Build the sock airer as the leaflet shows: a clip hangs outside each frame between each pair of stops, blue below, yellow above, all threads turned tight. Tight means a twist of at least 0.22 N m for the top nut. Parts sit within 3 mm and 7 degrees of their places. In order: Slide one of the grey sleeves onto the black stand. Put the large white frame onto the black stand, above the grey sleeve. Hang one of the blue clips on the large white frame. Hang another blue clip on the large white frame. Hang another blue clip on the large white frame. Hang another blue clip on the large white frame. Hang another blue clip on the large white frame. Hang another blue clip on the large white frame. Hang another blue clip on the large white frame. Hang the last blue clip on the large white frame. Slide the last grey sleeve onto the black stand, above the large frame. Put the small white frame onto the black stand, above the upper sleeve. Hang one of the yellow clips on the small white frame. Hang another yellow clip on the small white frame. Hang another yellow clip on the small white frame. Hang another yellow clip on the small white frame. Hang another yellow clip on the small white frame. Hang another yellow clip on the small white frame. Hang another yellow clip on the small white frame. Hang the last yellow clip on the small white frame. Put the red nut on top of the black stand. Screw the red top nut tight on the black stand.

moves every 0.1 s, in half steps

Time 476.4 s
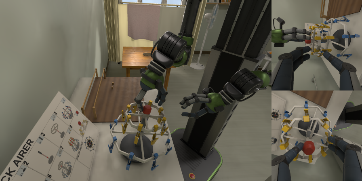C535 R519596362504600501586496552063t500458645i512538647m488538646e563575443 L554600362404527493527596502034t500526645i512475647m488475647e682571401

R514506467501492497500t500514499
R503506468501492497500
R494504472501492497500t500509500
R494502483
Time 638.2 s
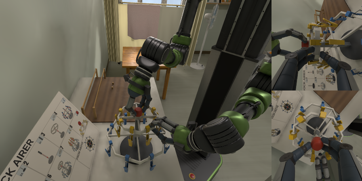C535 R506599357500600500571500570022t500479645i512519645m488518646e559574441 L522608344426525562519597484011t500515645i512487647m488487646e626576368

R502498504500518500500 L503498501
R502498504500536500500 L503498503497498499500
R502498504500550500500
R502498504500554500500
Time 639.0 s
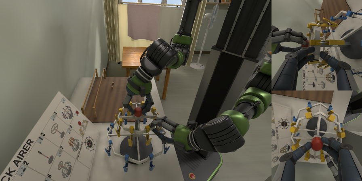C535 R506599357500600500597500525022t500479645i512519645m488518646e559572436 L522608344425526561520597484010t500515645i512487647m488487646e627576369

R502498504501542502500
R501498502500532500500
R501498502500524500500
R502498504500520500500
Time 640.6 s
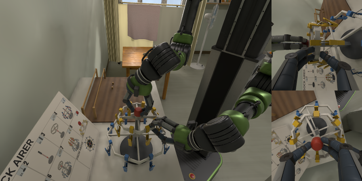C535 R506599358500600500597500475022t500479645i512519645m488518646e557569429 L522608344425526561520597484010t500515645i512488647m488487646e627576369

hold
hold
hold
hold
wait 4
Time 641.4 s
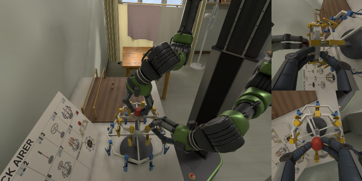C535 R506599358500600500598500479022t500479645i512519645m488518646e557569429 L522608344425526561520597484010t500515645i512488646m488487646e627576369

hold
hold
hold
hold
hold
hold
hold
hold
hold
Lt500488495i500510496m500508497
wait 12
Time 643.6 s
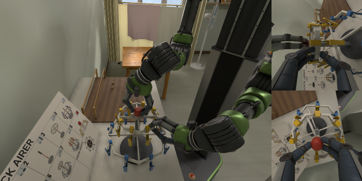C535 R506599358500600500598500479022t500479645i512519645m488518646e557569429 L522608344425526561520597484010t500515645i512488646m488487646e627576369

hold
R502498504500486500500 L503498503500498500500
R502498504500470500500 L504498505500496500500
R502498504500460500500 L505498506500494500500
R502498504500456500500
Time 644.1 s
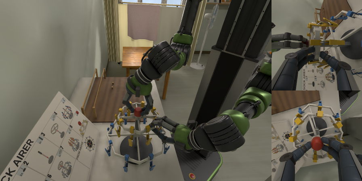C535 R506599357500600500600500492022t500479645i512519645m488518646e558570431 L522608345424525560520597484010t500515645i512488646m488487646e628577370

R502498504500456500500 L503498503498496501500
R502498504498456501500
R502498504498468501500
hold
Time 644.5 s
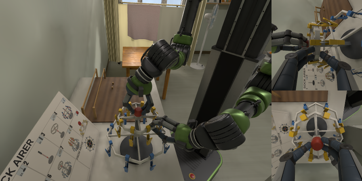C535 R506599357500600500599500516022t500479645i512519645m488518646e558572435 L523608345423525558520597484010t500515645i512488646m488487646e629577371

hold
hold
hold
hold
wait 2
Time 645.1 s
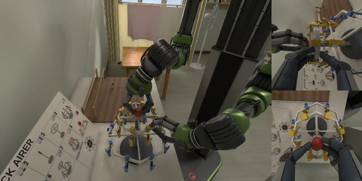C535 R506599357500600499598500518022t500479645i512519645m488518646e559572435 L523608345423525558520597484010t500515645i512488646m488487646e629577371

hold
hold
hold
hold
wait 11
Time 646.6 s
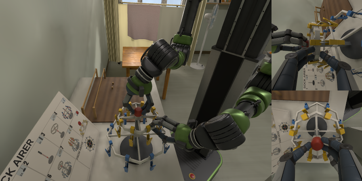C535 R506599357500600499598500518022t500479645i512519645m488518646e559572435 L523608345423525558520597484010t500515645i512488646m488487646e629577371

hold
hold
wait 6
R502498504500514500500
R502498504500528500500 Li500511496m500507498
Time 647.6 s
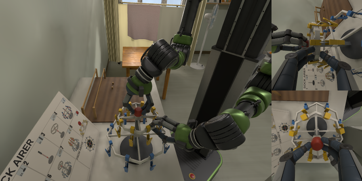C535 R506599357500600499599500514022t500479645i512519645m488518646e559572435 L523608345423525558520597484010t500515645i512488646m488487646e629577371

R502498504502540499500
R502498504500544500500
R502498504500546500500
R502498504500546500500
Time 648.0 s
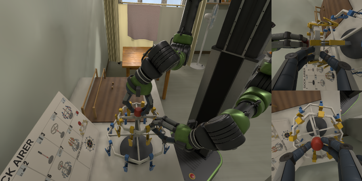C535 R506599358500600499599500489022t500479645i512519645m488519646e558570432 L522608345423525558520597484010t500515645i512488646m488487646e629577371

R501498502500546500500
R501498502501544502500
R501498502501532502500
hold
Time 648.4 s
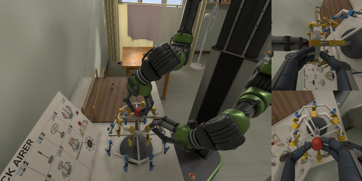C535 R506599358500600500595500467022t500479645i512519645m488519646e557568428 L522608345423525558520597484010t500515645i512488646m488487646e629577371

hold
hold
hold
hold
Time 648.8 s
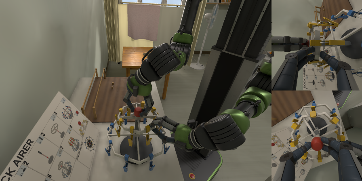C535 R506599358500600500594500467022t500479645i512519645m488519646e557568428 L522608345423525558520597484010t500515645i512488646m488487646e629577371

hold
hold
hold
hold
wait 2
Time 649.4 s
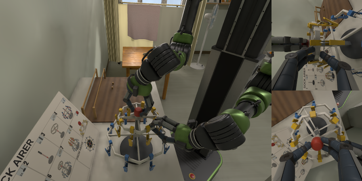C535 R506599358500600500594500466022t500479645i512519645m488519646e556568428 L522608345423525558520597484010t500515645i512488646m488487646e629577371

hold
Ri500486495m500481491
hold
hold
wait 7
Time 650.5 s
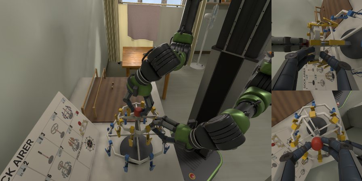C535 R506599358500600500594500466022t500479645i512519645m488519645e556568428 L523608345423525558520597484010t500515645i512488647m488487646e629577371

hold
hold
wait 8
R501498502500512500500 L501498502500502500500
R501498502500520500500
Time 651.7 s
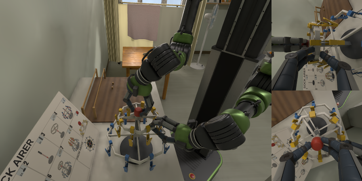C535 R506599358500600500594500465022t500479645i512519645m488518645e556568428 L523608345423525558520597484010t500515645i512488647m488487646e629577370

R501498502500518500500
hold
hold
R501498502500504500500
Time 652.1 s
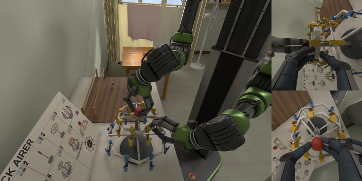C535 R506599358500600500591500459022t500479645i512519645m488518645e556567427 L522608345423525559520597484010t500515645i512488647m488487646e629577370

hold
hold
hold
hold
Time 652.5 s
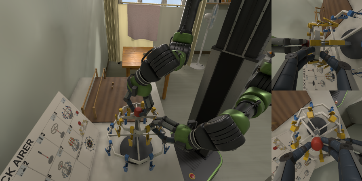C535 R506599358500600500591500458022t500479645i512519645m488518645e556567426 L522608345423525559520597484010t500515645i512488647m488487646e629577370

hold
hold
hold
hold
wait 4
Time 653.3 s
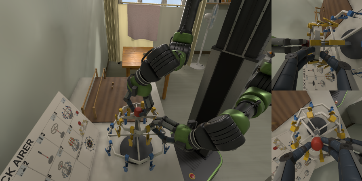C535 R506599358500600500591500458022t500479645i512519645m488518645e556567426 L522608345423525559520597484010t500515645i512488647m488487646e629577370

hold
hold
hold
hold
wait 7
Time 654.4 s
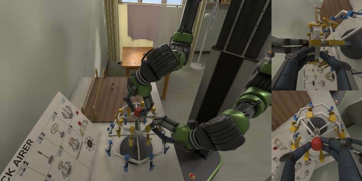C535 R506599358500600500591500458022t500479645i512519645m488518645e556567426 L523608345423525559520597484010t500515645i512488647m488487646e629577370

hold
hold
hold
hold
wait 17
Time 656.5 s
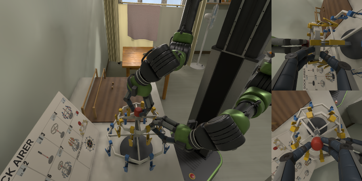C535 R506599358500600500591500457022t500479645i512519645m488518645e556567426 L523608345423525559520597484010t500515645i512488647m488487646e629577370

hold
Rm500482493
hold
hold
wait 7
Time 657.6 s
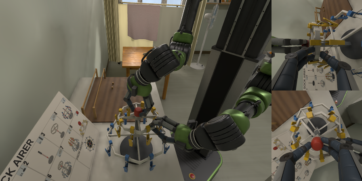C535 R506599358500600500591500457022t500479645i512519645m488518645e556567426 L523608345423525559520597484010t500515645i512488647m488487646e629577370

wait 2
Rt500516494i500489497m500486495 Lt500491496i500508497m500506498
Rt500506498i500496499m500495498 Lt500497499i500503499m500502499
Rt500499500i500501500m500501500 Lt500501500i500499500m500499500
Rt500498500i500502500m500502500 Lt500502500i500498500m500498500
Rt500497500i500503500m500503500 Lt500503500i500496500m500496500
Rt500496500i500504500m500504500 Lt500504500i500496500m500495500
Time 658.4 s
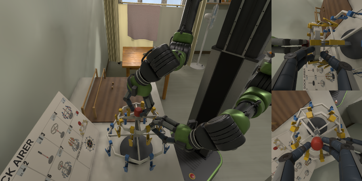C535 R506599357500600500590500457028t500476645i512522646m488521646e556567426 L523608345423525559520597484015t500518645i512486647m488485646e629577370

Rt500489500i500511500m500512500 Lt500509500i500488500m500489500
R502498504t500491500 Lt500507500i500491500m500491500
Rm500508500
Ri500503501m500503501
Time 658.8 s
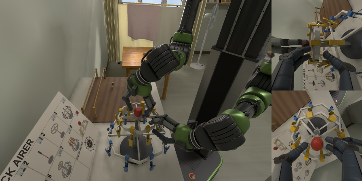C535 R506599358500600500590500457048t500467645i512532646m488532646e556567426 L523608345423525559520597484033t500526645i512476647m488476646e629577370

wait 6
R501498502 L503498501
R501492502 L507496497
R502482504 L516494491
R507466510496496502500 L527490481
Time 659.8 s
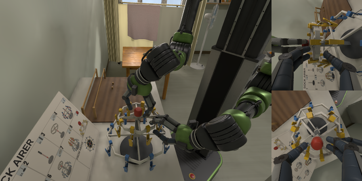C535 R506598358500600500590500457049t500466645i512533647m488533647e556567426 L524607344423525559520597484034t500526645i512475647m488475646e629577370

R513452520495490504500 L539486474
R529440540490480511500 L552482464
R541434558488470518500 L562478457
R552430573485464524500 L569476449
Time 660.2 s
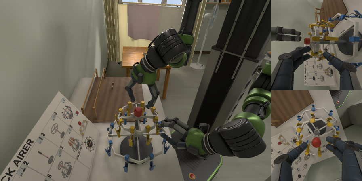C535 R510589363495600495594503466049t500466645i512533647m488533647e559571432 L531605338423525559520597484034t500526645i512475647m488475646e631577370

R555434578485462524500 L571474448
R546446567487468521500 L561478455
R531462550492478517500 L544484467
R517478528495488509500 L525490482
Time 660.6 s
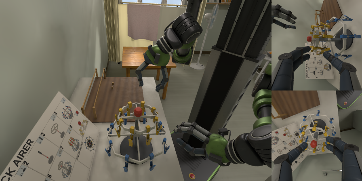C535 R518579374483597485598514485049t500466645i512533647m488533647e567577447 L542601330423525559520597484034t500526645i512475647m488475646e634577368

hold
L502498499
hold
hold
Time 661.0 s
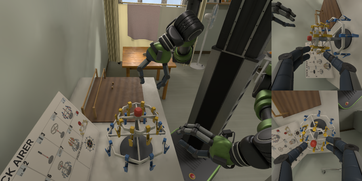C535 R518578375482597483598516487049t500466645i512533647m488533647e568577449 L543601328423525559520597484034t500526645i512475647m488475646e634577368

L492502510500502500500
L479506521
L459514536
L443520548
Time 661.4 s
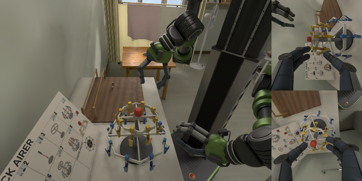C535 R519578375482597484598516487049t500466645i512533647m488533647e568577449 L540602331424525560520597484034t500526645i512475647m488475646e633577368

L434522554499502498500
L434522554
L444518547
L453516541
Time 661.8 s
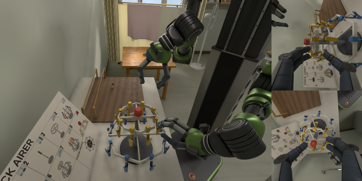C535 R518578375482597484598516486049t500466645i512533647m488533647e568577449 L529606340425526560520597484034t500526645i512475647m488475646e630577369

L464510532
L471508524
L483504516
L490502511
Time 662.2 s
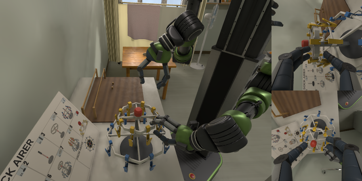C535 R518578375482597483598516486049t500466645i512533647m488533647e568577449 L524608344425526560520597484034t500526645i512475647m488475646e628576369

L496502506
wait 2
L501498502
hold
Lt500497500i500504500m500504500
Lt500496500i500505500m500505500
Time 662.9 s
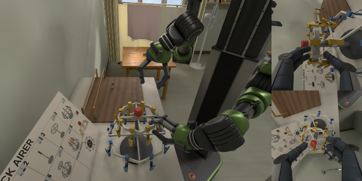C535 R518578375482597484598516486049t500466645i512533647m488533647e568577449 L522608345425526560520597484033t500525645i512476647m488475646e628576369

Li500505500
Lt500496500i500505500m500505500
Lt500496500i500505500m500505500
Lt500496500i500505500m500505500
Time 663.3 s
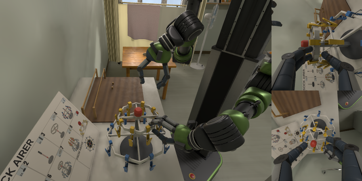C535 R518578375482597483598516486049t500466645i512533647m488533647e568577449 L522608345425526560520597484021t500520645i512482647m488482646e628576369

Lt500496500i500505500m500505500
Lt500496500i500505500m500505500
Lt500496501i500506500m500499500
Lt500496501i500500499m500499500
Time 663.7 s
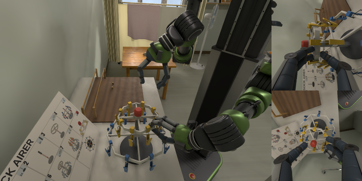C535 R518578375482597483598516486049t500466645i512533647m488533647e568577449 L522608345424526560520597484014t500516646i512486648m488484647e628576369

Lt500498499i500503499m500504499
Lt500495497i500507497m500509497
Lt500493496i500510497m500510497
Li500509497
Lt500491496i500509496m500509497
Li500510496
Lt500489496m500509497
Li500511496m500510497
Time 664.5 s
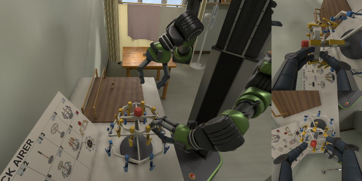C535 R518578375482597483598516486049t500466645i512533647m488533647e568577449 L522608345424526560520597484011t500514645i512487647m488486646e628576369

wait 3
L500500500500502500500
L500500500500504500500
L499500498500506500500
L498500496498506501500
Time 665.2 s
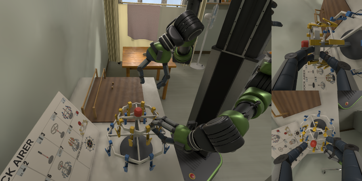C535 R518578375482597483598516486049t500466645i512533647m488533647e568577449 L522608345425525562519597484010t500514645i512487647m488486646e627576369

hold
hold
hold
hold
hold
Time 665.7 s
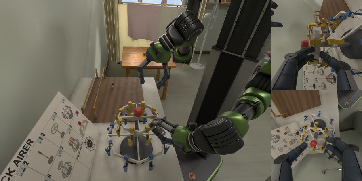C535 R518578375482597483598516486049t500466645i512533647m488533647e568577449 L522608344426525563519597483010t500514645i512487647m488486646e626576368

hold
hold
hold
hold
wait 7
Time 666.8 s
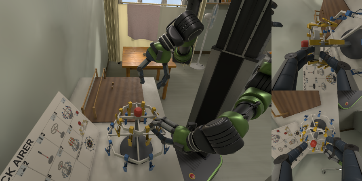C535 R518578375482597483598516486049t500466645i512533647m488533647e568577449 L522608344426525563519597483010t500514645i512487647m488486647e626576368

hold
hold
hold
hold
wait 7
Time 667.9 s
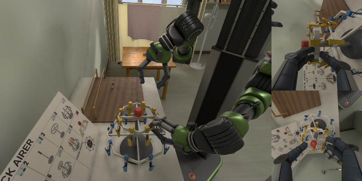C535 R518578375482597483598516486049t500466645i512533647m488533647e568577449 L522608344426525563519597483010t500514645i512487647m488486647e626576368

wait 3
Lt500495498i500506498m500505498
Lt500499500i500501500m500501500
Lt500502500i500498500m500499500
Lt500503500i500497500m500497500
Lt500504500i500497500m500497500
